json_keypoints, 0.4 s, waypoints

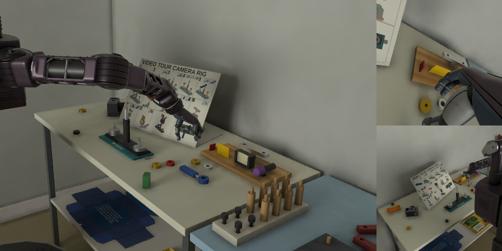R 566 -363 94, -1 0 -100, 87 -49 -1, 47, tips 13 9 105, 20 70 105, 5 69 105, -8 34 56, -18 33 50. Base. Camera -287 -1436 636, 59 74 -34, 79 -61 3
{"arm": {"points": [567.6, -362.9, 213.9, 537.3, -346.2, 94.2, 595.7, -379.3, 93.6], "thumb": [12.7, 9.4, 104.6], "index": [20.2, 69.5, 105.3], "middle": [5.1, 68.7, 105.2], "ring": [-8.2, 33.8, 55.9], "little": [-17.7, 33.2, 49.7]}, "base": [0.0, 0.0, 0.000]}

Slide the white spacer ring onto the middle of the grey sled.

{"arm": {"points": [593.8, -447.1, 163.6, 569.5, -424.2, 43.6, 617.3, -470.8, 43.6], "thumb": [12.7, 9.7, 104.6], "index": [20.2, 69.4, 105.3], "middle": [5.1, 68.3, 105.4], "ring": [-8.2, 33.8, 56.0], "little": [-18.4, 33.4, 48.8]}, "base": [0.1, 0.1, 0.000]}
